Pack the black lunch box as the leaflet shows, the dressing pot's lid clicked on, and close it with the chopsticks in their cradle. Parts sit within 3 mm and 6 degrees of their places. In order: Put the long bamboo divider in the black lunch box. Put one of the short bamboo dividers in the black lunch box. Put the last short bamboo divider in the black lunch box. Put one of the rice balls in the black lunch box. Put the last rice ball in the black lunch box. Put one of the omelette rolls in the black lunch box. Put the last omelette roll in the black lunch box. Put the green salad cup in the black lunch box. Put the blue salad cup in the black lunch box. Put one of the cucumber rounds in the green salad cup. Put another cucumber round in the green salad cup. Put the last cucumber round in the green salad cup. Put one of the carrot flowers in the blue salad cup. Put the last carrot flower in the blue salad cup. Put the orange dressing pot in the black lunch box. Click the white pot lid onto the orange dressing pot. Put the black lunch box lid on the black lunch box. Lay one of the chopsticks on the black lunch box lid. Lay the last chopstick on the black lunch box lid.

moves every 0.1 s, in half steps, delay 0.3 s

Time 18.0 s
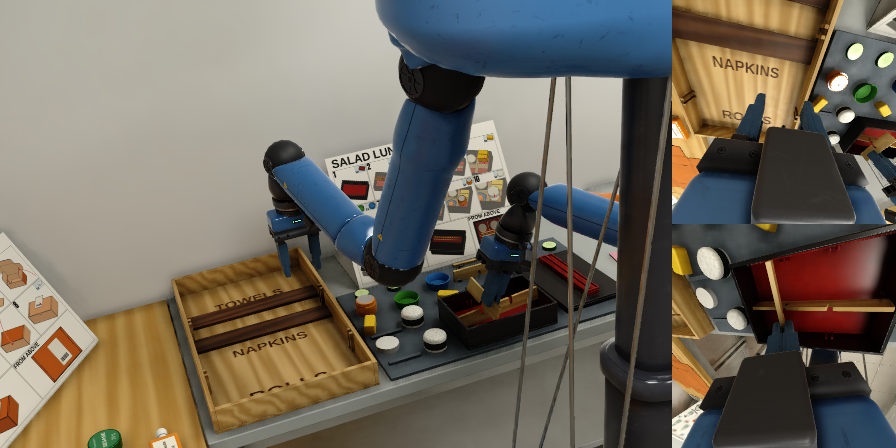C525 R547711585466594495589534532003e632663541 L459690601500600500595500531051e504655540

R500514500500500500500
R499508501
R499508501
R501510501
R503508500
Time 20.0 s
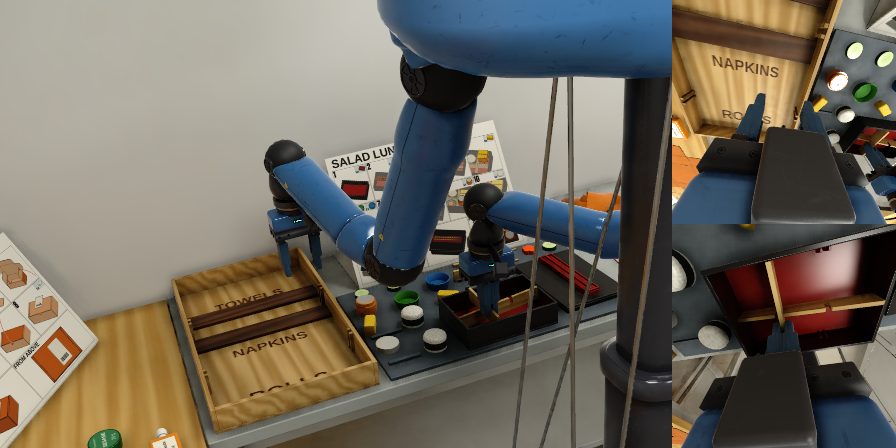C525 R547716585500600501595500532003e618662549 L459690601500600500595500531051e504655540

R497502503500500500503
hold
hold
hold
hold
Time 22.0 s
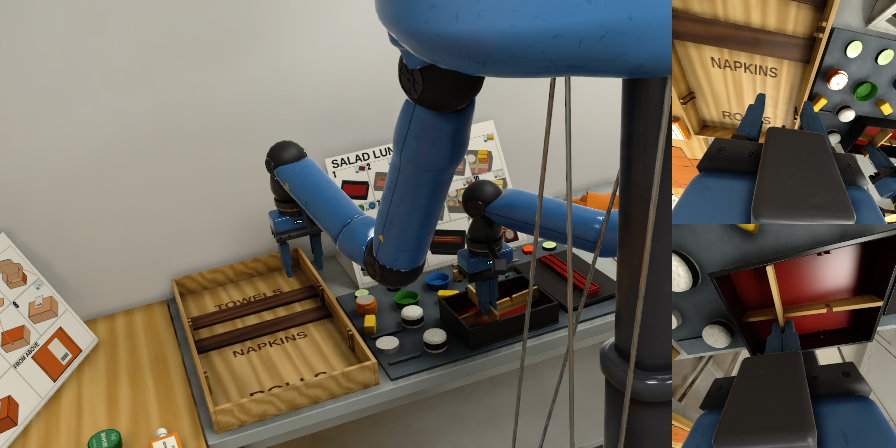C525 R546714586500600501595500532005e618662549 L461691601500600500596500528047e505656539

R585480535 L619522495500550500500
R602494540 L619522495500552500500
R603500542 L619522495501552499500
R602502540 L619522495500550497500
R602500540 L619520495499550499500
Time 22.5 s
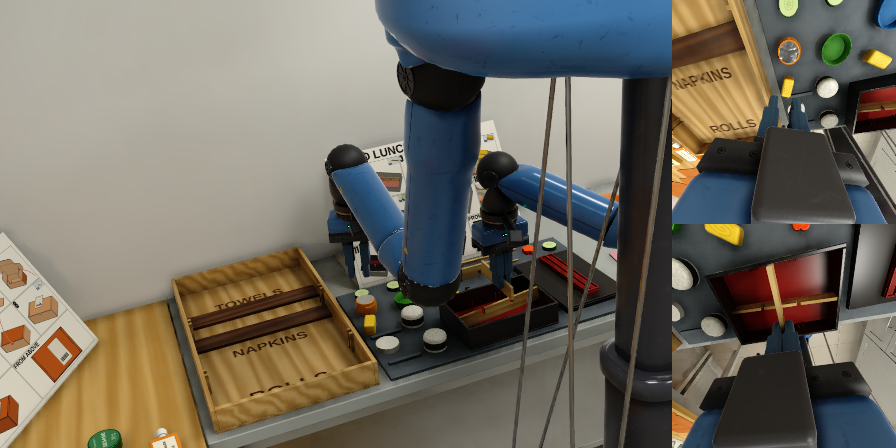C525 R557702590500600501595500532005e622663547 L490696600499600500599501486018e518661529

R600500542 L619522495500550500500
R600502542499498499500 L619522495501550499500
R600502542 L620522497500552497500
R594500539 L620522497500550497500
R575502530 L619522498500550497500
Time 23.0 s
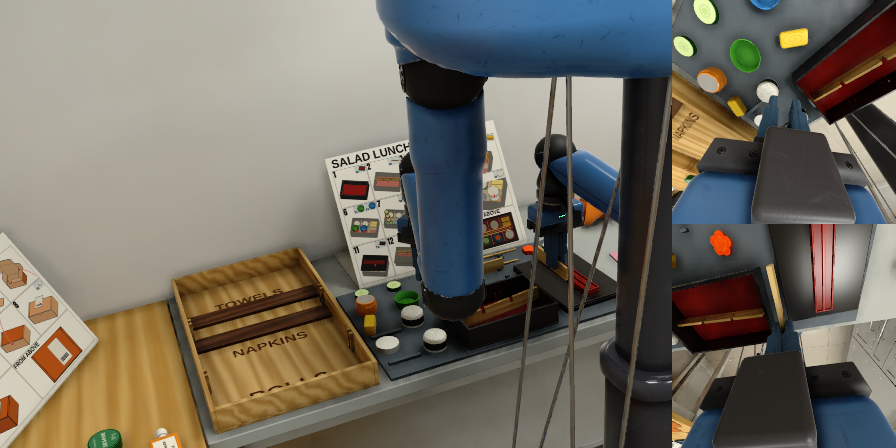C525 R585702602499600500595500532005e631663539 L523702598499600500581501441018e525662521

R551502520 L613520498500548497500
R525500511 L591516498499538499500
L562510498500526500500
R500500500 L533504499501514499500
hold
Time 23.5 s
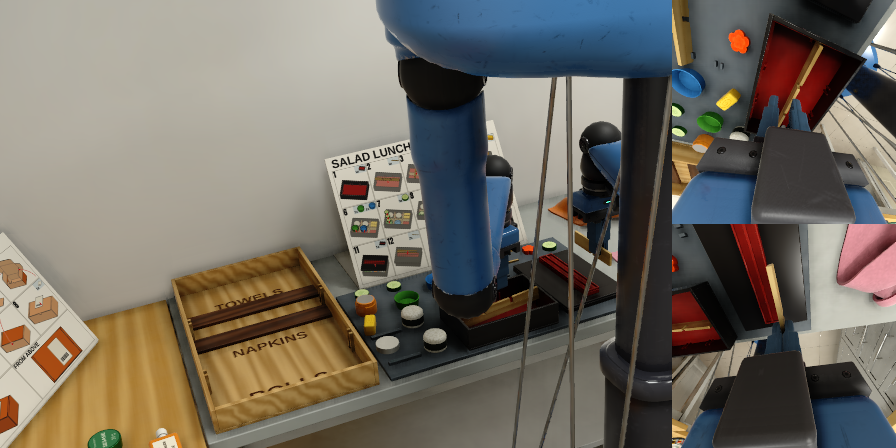C525 R607702610499600499595501533005e630663536 L556708597500600500544500410018e530662523

hold
hold
L503514503501500493500
L504526504503500489500
L504528501504500487500
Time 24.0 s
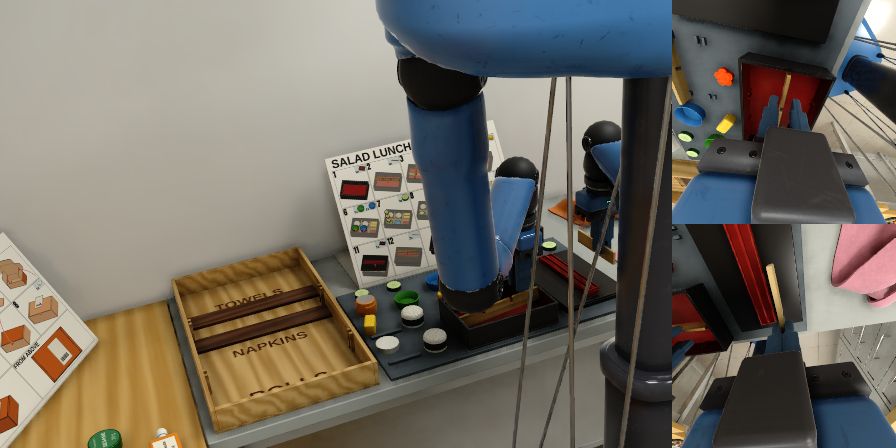C525 R608702611500600500595500533005e630663537 L564709597500600500532500405018e532662524

L504524501506500489500
L501518501503500494500
L500514500
hold
L500502500
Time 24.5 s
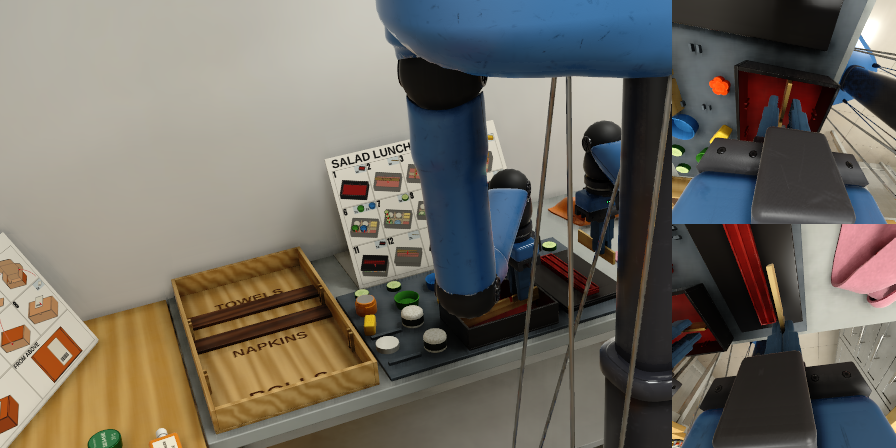C525 R608703611500600500595500533005e630663537 L565715597508600503532500405018e530662522

L500500500500500500482
hold
hold
hold
hold
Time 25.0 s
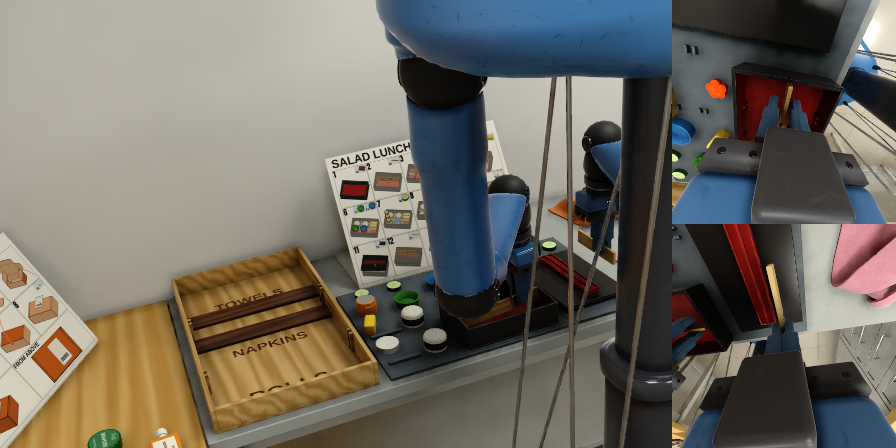C525 R608703611500600500595500533005e630663537 L565717597509600503532500405018e530662521

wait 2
L500502500
L500504500500500503500
L501506501499500504500
L500510500497500506500
L500512500497500508500
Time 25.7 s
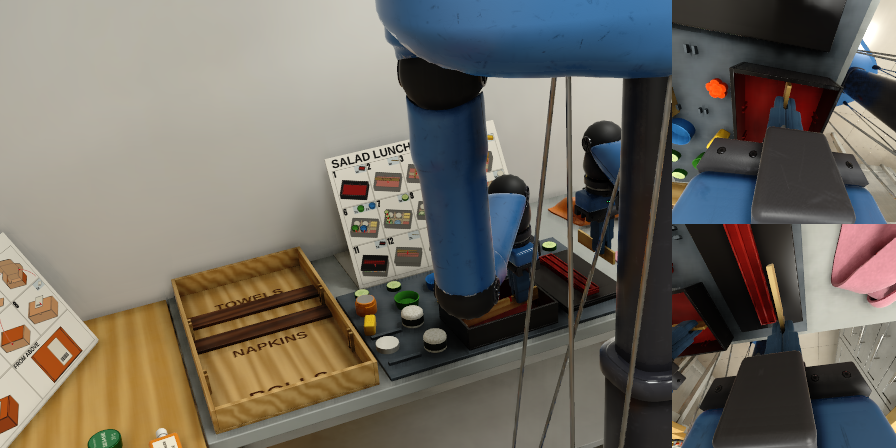C525 R608702611500600500595500533005e630663537 L565717597509600503532500405004e530662521

L500516500497500508500
L500518500497500508500
L500522500497500508500
L500526500496500507500
L500528500496500507500
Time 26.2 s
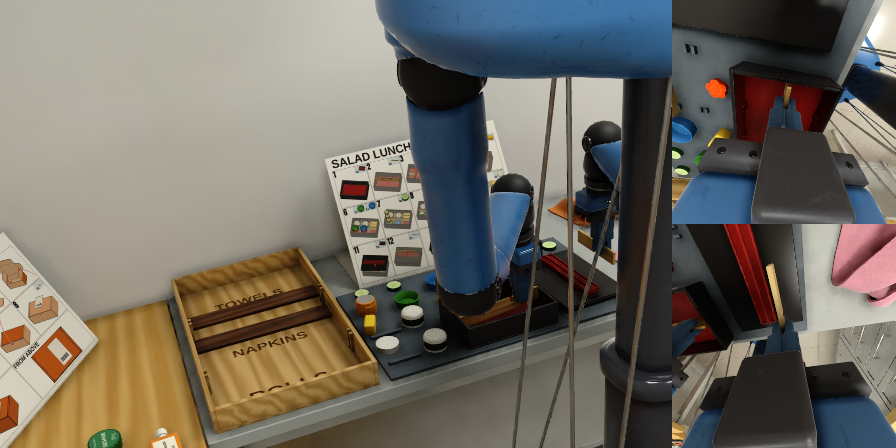C525 R608702611500600500595500533005e630663537 L565717597505600502532500405004e531662523

hold
hold
hold
L499526501
L499526504
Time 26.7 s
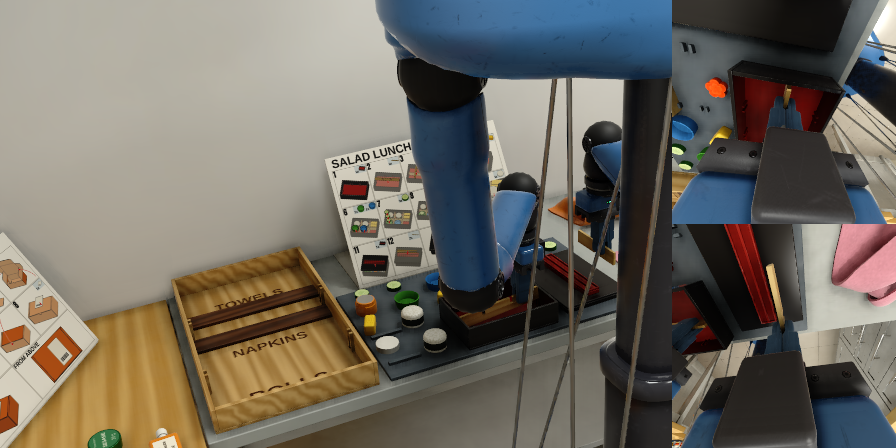C525 R608702610500600500595500533005e630663536 L565718597500600500532500405004e532661525

hold
L497522506
L499512507
L499504504
hold
L500500500
